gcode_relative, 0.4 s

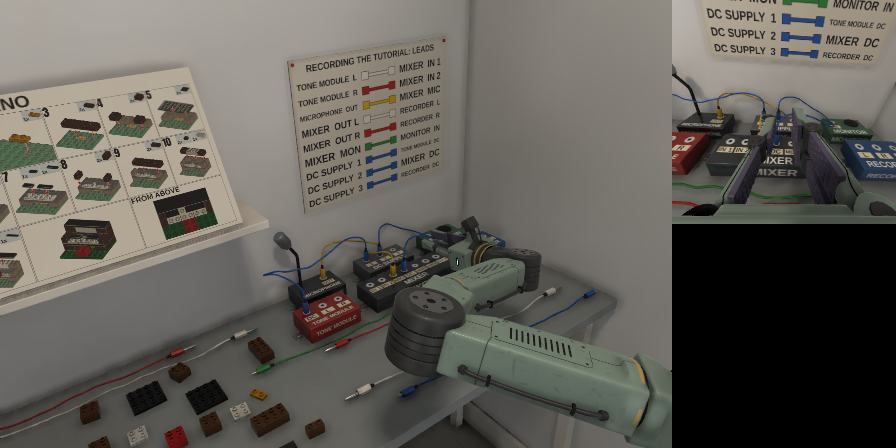R 812 -244 157, 96 -22 -17, -21 -98 5, 20. Base. Camera 226 595 706, 66 -61 -43, -70 -71 -8

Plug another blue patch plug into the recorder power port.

G91 G1 X-72.6 Y-58.6 Z18.7 A-7.6 B15.8 C-0.3 S19.2
